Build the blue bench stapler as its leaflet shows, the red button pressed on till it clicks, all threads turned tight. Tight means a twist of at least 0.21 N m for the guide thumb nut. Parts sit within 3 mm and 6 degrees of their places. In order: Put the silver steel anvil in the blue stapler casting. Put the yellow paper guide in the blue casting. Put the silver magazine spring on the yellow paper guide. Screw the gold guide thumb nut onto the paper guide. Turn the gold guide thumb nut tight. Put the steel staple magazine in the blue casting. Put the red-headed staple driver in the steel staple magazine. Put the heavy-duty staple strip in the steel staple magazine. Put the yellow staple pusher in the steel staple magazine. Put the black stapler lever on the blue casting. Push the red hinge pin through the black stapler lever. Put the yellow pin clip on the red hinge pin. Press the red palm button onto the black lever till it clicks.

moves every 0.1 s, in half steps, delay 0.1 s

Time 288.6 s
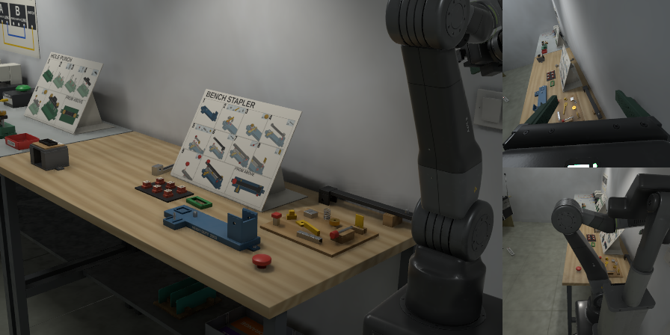C518 R614558617456546577589507546110e568520511

hold
B499501498
B496505492
B492509485
B488514477
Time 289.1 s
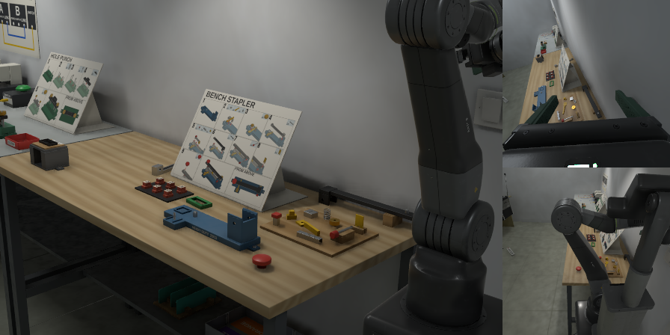C518 R616559615458546578590507544110e568520509

B484519469
B481523462
B478527456
B475531450
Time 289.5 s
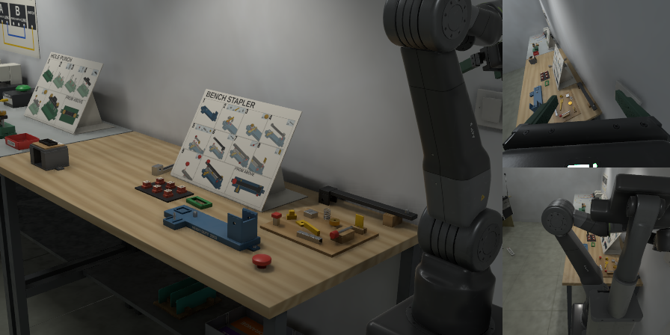C518 R625559600467546583594507534110e565520501

B472535444
B470538438
B468541433
R498500500 B466544429
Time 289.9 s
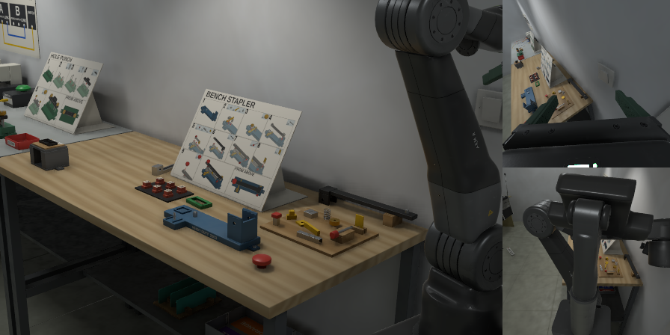C518 R636559575483546587599507515110e559520489

B464546426
B463548423
B463549421
B462550419
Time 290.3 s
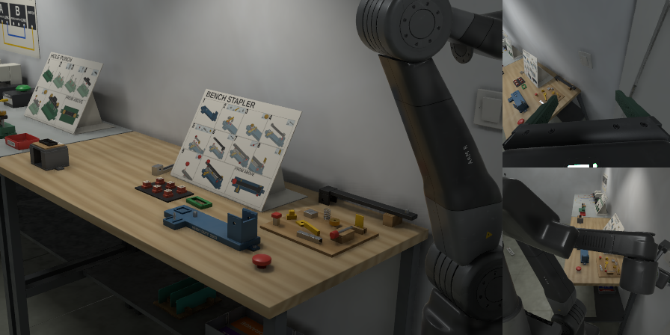C518 R643559541504546589599507492110e548520475

B461551419
B461551419
B462551420
B463549421
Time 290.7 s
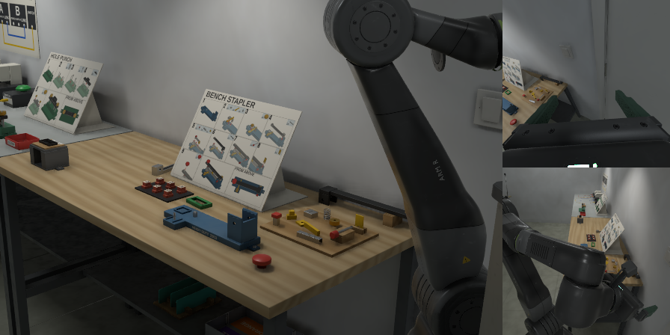C518 R642558503526546585594507467110e533520464

B464548423
B465546426
B466543430
B468540434
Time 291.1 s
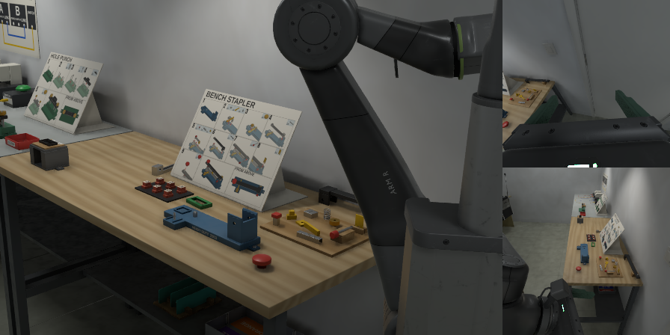C518 R632558471545546577584507446110e517520458

B470537439
B473534445
B476531450
B479527456
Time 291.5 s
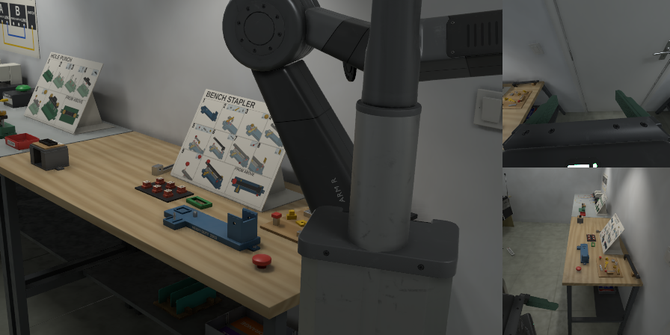C518 R620558448558546568573507432110e505520455

B481522464
B485517471
B489513478
B493509485
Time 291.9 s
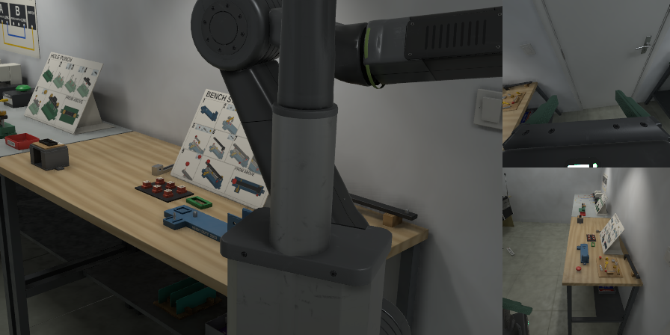C518 R612558437564546562567507426110e498520455

B496504493
B499503498
B499508497
B498517493
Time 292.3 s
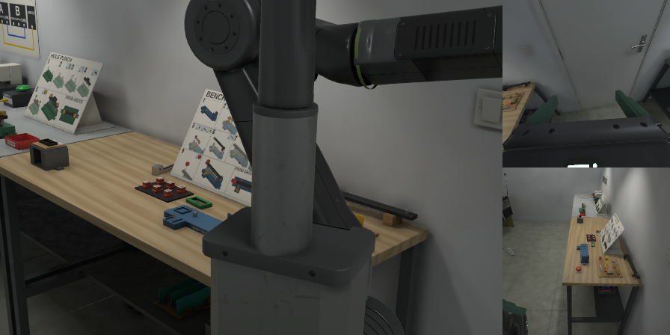C518 R610559436565546561565507425110e496520455

B497526489
B496533486
B495540483
B494546481
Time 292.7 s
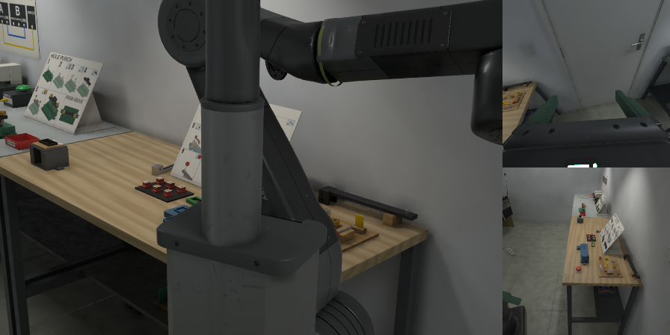C518 R597559437567546558562507422110e484520462

B494552479
B493557476
B493561474
B493564473
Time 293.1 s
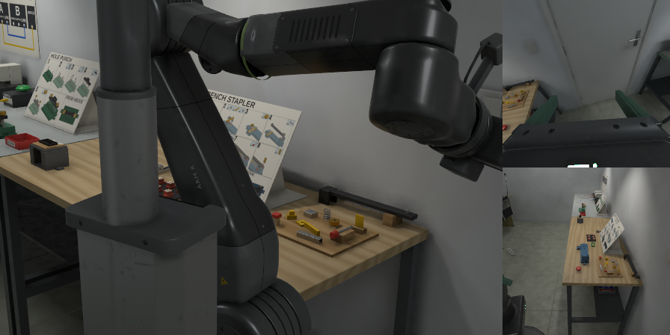C518 R574559441572546553556507418110e463520473

B493566472
B493568471
B493569471
B492568471
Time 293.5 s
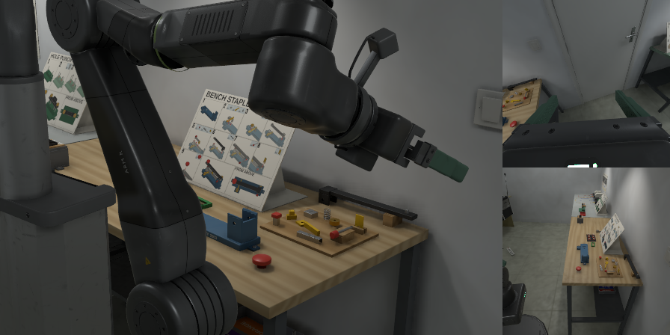C518 R548558448576546546549507413110e440520490

B492567472
B493564473
B493561475
B493557476
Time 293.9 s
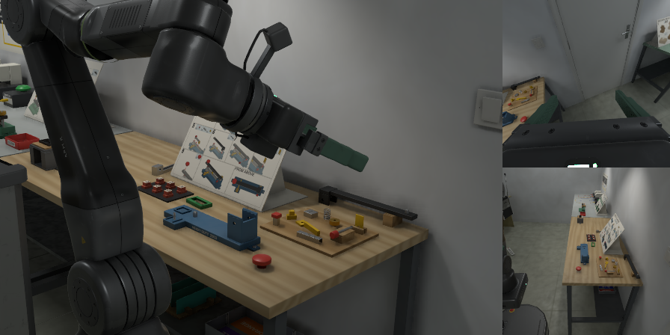C518 R523558456580546540541507409110e419520507

R502500500 B494552478
B495546480
B496539483
B496533486
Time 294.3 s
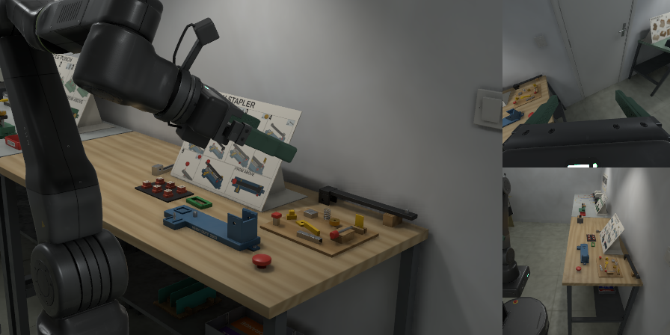C518 R505558464582546535536507407110e405520521

B497525490
B498517493
B499509496
hold
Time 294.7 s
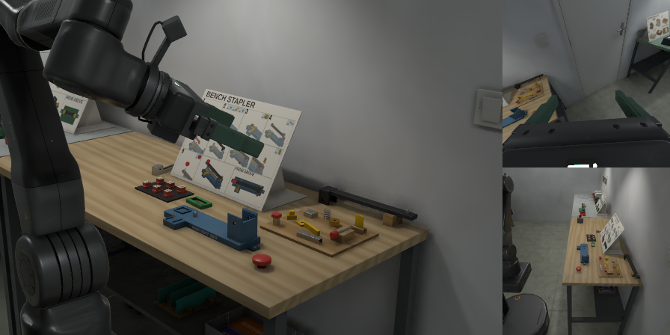C518 R499558467583546533533507406110e400520526

hold
B500500500
B502505500
B507512501
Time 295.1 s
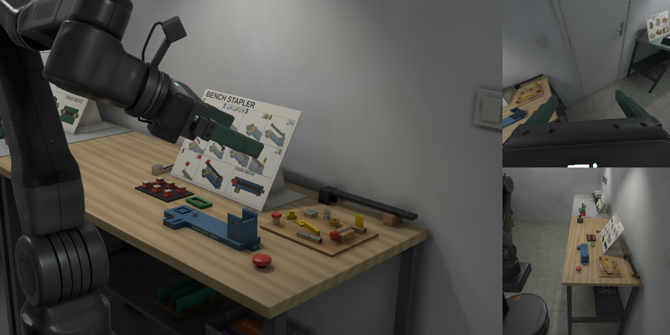C518 R499559467583546533533507406110e399520527

B513521501
B518529501
B523536502
B526543503
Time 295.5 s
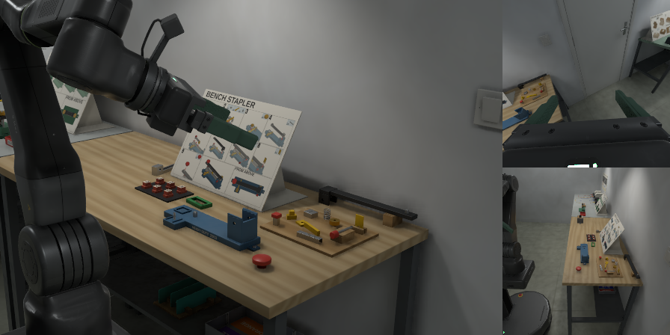C518 R496558482583546533534507406110e397520541

B529548503
B532552503
B534555503
B535556504
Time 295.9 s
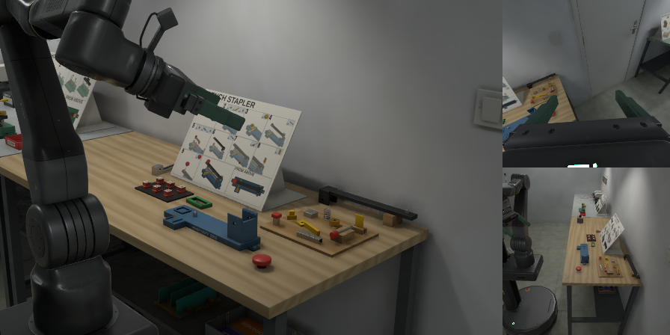C518 R491558509582546534535507406110e391520567

B535556504
B534555503
B532552503
B530547503
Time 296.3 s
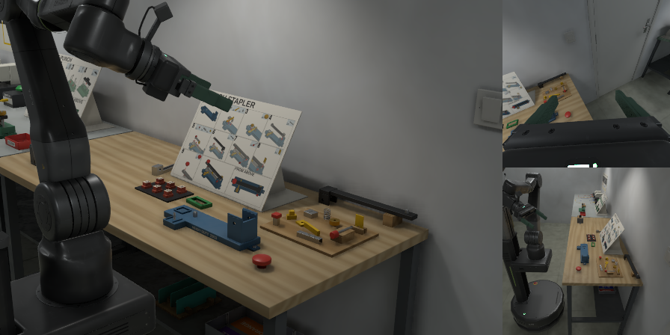C518 R486558535582546535536507407110e387520589

B526542503
B522536502
B518529502
B513521501
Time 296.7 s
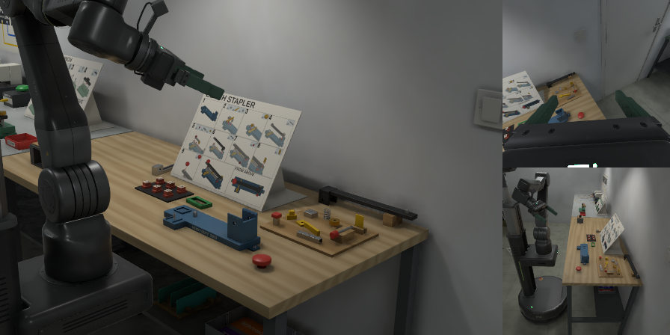C518 R482558558582546535536507407110e381520614

B508512501
hold
hold
hold
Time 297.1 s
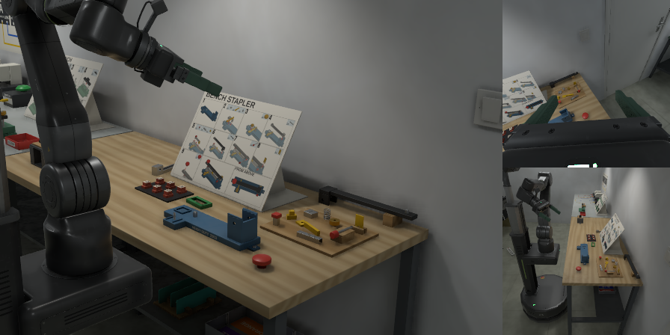C518 R482559562582546535536507407110e381520618

hold
hold
R502498504500494500500
R505498506498488502500
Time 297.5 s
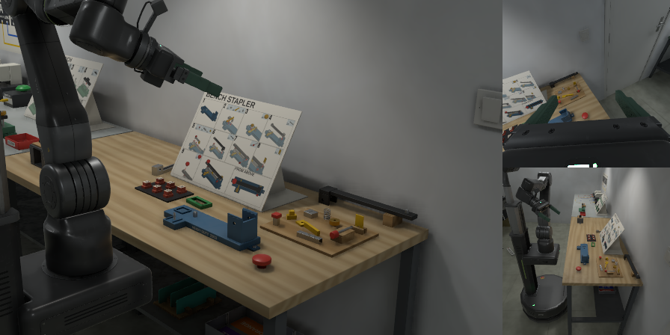C518 R481558562581546536537507407110e381520618

R511506513498480502500
R520514522498472504460
R531522529496468504460
R540530536496466504460
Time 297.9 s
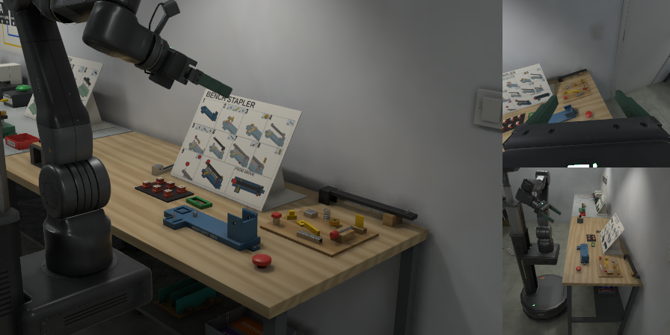C518 R486561566571549551555506417110e385516608

R544536540496464502500
R546540542494464503460
R547544544494464503466
R549548543496464502500
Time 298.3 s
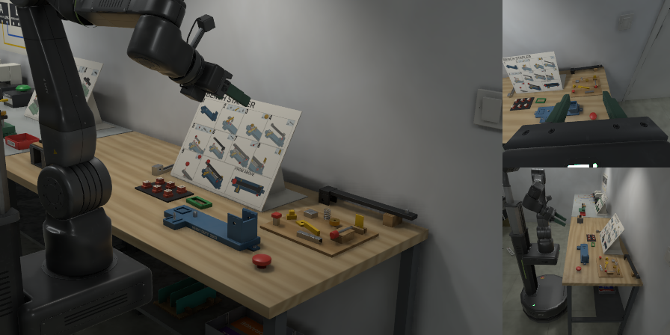C518 R496570575553553566576505435046e394513594

R551550543496464502500
R551550543494464503500
R551550545494464501500
R551552545494464501500
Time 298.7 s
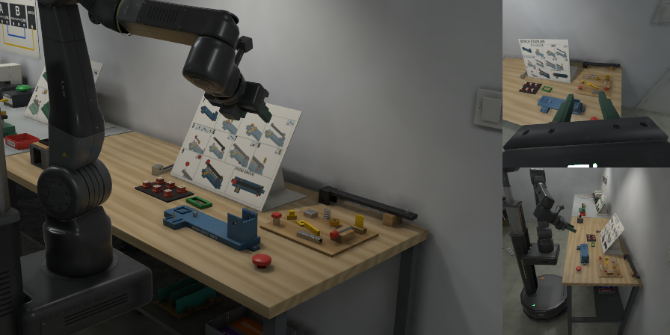C518 R506580584535556575589505455046e408512585

R551554543494466501500
R553554543496466500500
R553554543496464500500
R551554543494464499500
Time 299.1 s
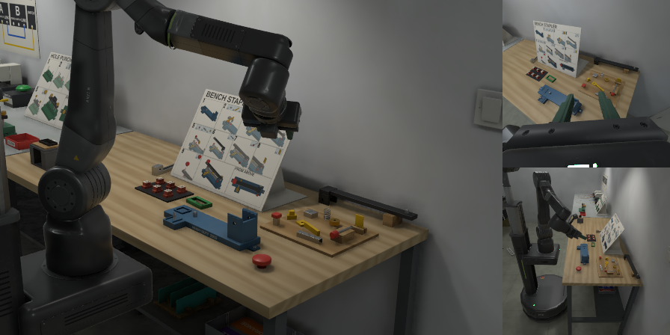C518 R519594595510559580599504485046e435515578

R551556543494464499500
R551556543494464499500
R550556539496466498500
R548554539496466496500
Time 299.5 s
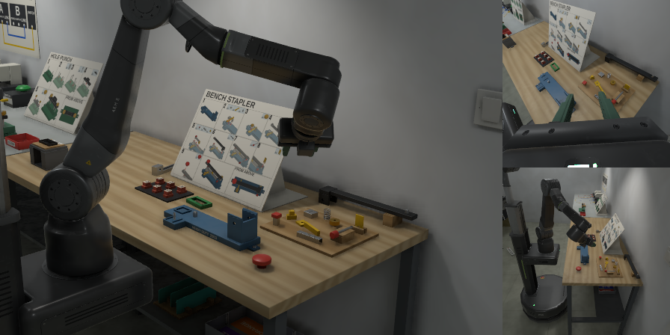C518 R531606604488563577599503513046e458524579

R548554537496464496500
R548554537494464497500
R548554535496466496500
R546552534496466496500
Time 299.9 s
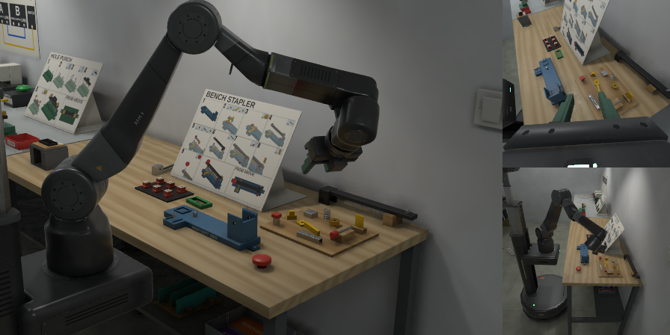C518 R542619612469566569592502540046e477537585

R541552530496464496500
R537550528496464496500
R533544525497468494500
R526536520497470494500
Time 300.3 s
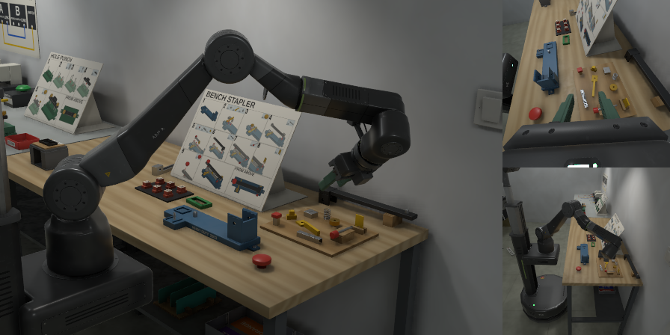C518 R551630618454569556578501563046e492552592

R515526511498476496500
R509518505498482498500
R502510502500488498500
R498504500500494498500
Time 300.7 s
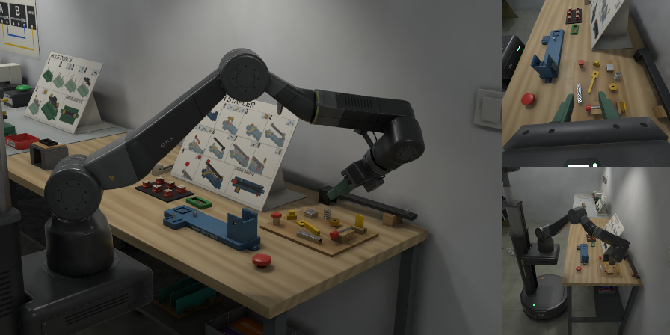C518 R554635620447570548567500574046e497560596

hold
R496498500
R498500500500500500500
hold
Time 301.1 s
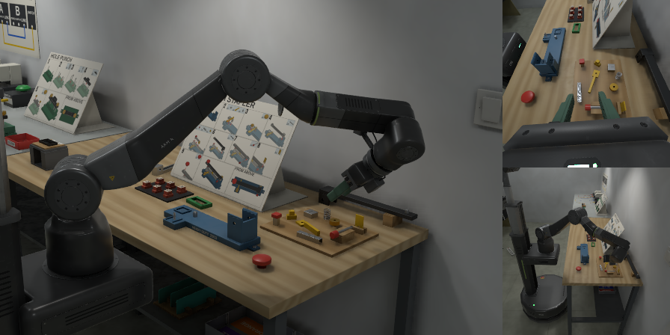C518 R554635620447571547567500575046e497560596

hold
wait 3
R494496501
hold
hold
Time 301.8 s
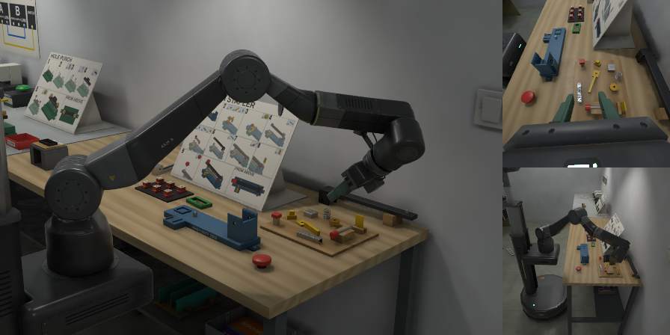C518 R554635620447571547567500575046e497560596

hold
R495492511500502500500
R492490525500504500500
R486498546500506500500
R484510564500506500500
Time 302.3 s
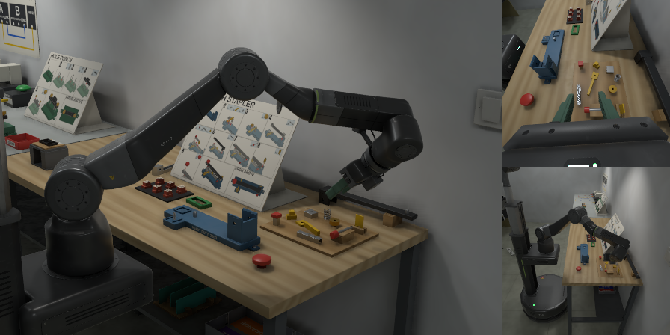C518 R553634624448571548568501573046e495558598

R480522580500508500500
R479530587500508498500
R477534587500508498500
R478536585500508500500
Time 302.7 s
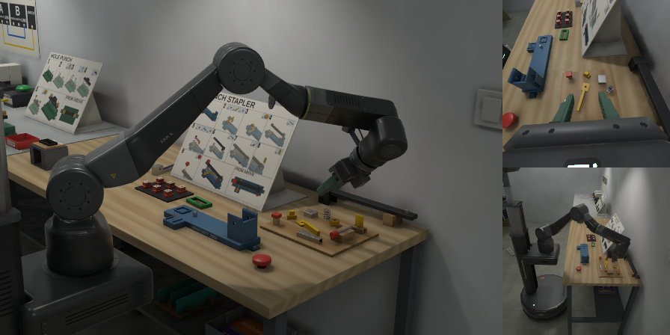C518 R549640642451571551572500569046e493557606

R480538576500508500500
R482536564502508498500
R485530548502506498500
R489524533500504500500
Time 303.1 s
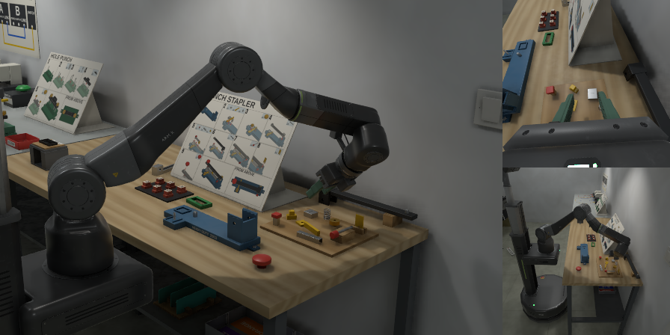C518 R545648658454571554576500565046e492558613

R494518519
R495510509500502500500
R496502502
R496500502
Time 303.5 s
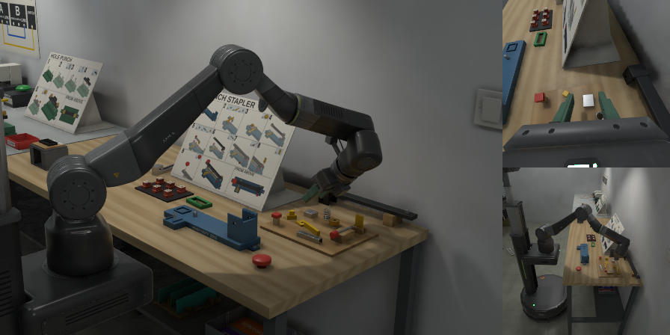C518 R544652661455571554577501564046e492559615

R498500500
hold
hold
hold
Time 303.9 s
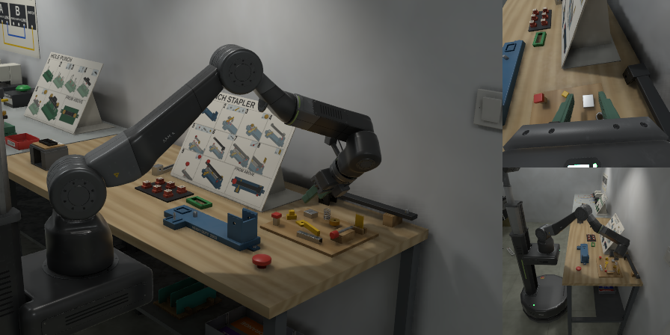C518 R544652661455571554577500564046e492559615

R496512504
R497526506
R495534509
R493534509
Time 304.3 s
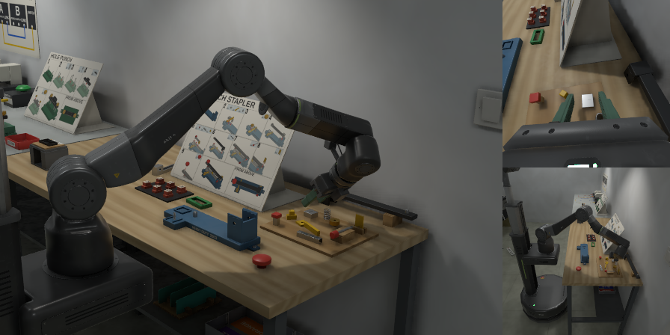C518 R543657662455571554577500564046e494562616

R493530507
R494520505
R494510503
R496502500
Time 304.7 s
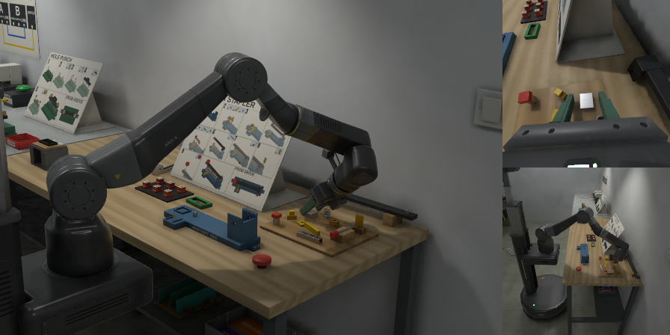C518 R542663664455571554577500564046e495564617

hold
R498498500500500500472
R498498500
hold
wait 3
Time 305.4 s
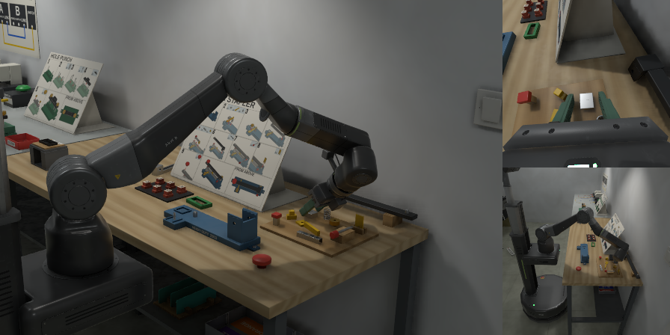C518 R542663664455571554577500564045e495564617

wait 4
R498500500500500498490
hold
R498500500500500500500
hold
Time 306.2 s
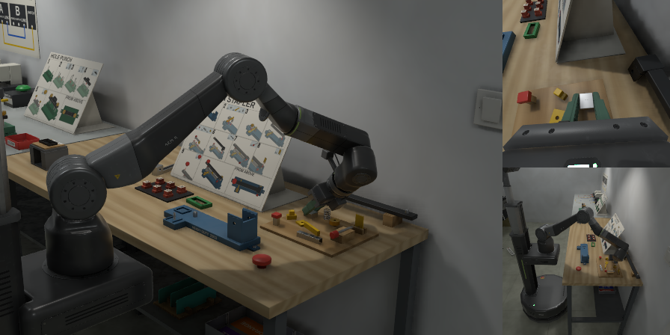C518 R542663664455571554577500564025e495564617

hold
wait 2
R496486500
R492468501
R478450500
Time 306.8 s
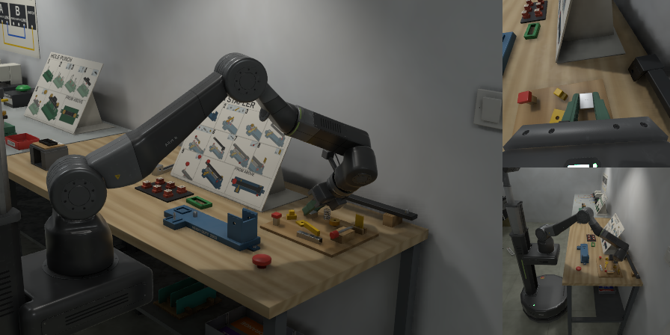C518 R542661664455571554577500564025e493562617

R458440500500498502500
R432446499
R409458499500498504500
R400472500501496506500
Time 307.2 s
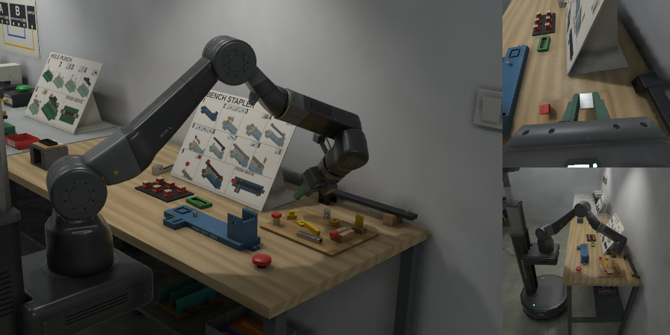C518 R531650664454570554577501564025e483549616

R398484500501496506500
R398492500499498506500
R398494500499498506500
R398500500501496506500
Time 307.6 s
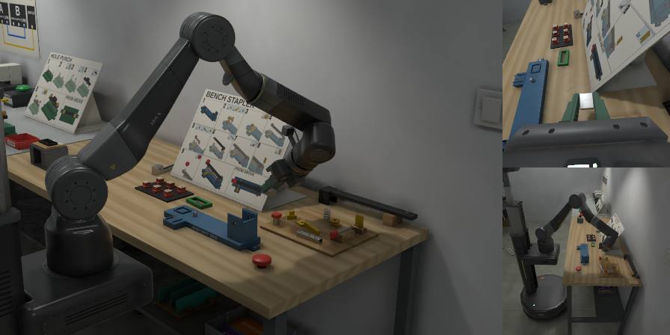C518 R508647663450568553575505565025e472539616

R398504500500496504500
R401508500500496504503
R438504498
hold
